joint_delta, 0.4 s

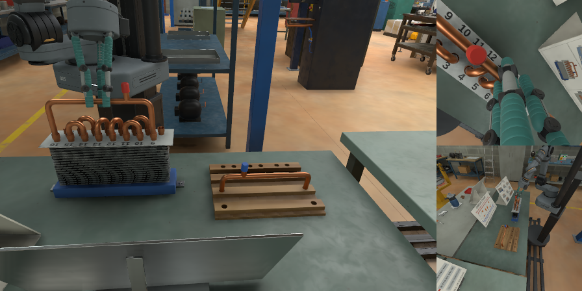R joints 4 -89 3 124 -40 50 -29, 334 301 250, 32 19 -93, 81 46 37, 24. Torso joints 754. Base. Camera 773 774 483, -80 -34 -49, -41 91 3

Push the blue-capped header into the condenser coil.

R497497487496501520490511 B500500500
